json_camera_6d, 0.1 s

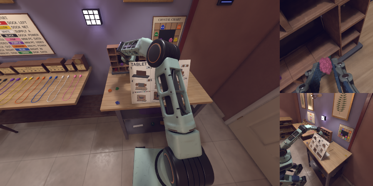R -61 -266 870, 16 5 99, 97 19 -17, 24. Base. Camera 586, 0 -67 -74
{"arm": {"position": [-0.061, -0.266, 0.870], "rotation": [0.193, -0.981, 0.014, 0.967, 0.188, -0.170], "gripper": 0.024}, "base": [0.000, 0.000, 0.000]}

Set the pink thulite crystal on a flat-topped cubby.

{"arm": {"position": [-0.059, -0.271, 0.875], "rotation": [0.193, -0.981, 0.014, 0.967, 0.188, -0.170], "gripper": 0.010}, "base": [0.000, 0.000, 0.000]}
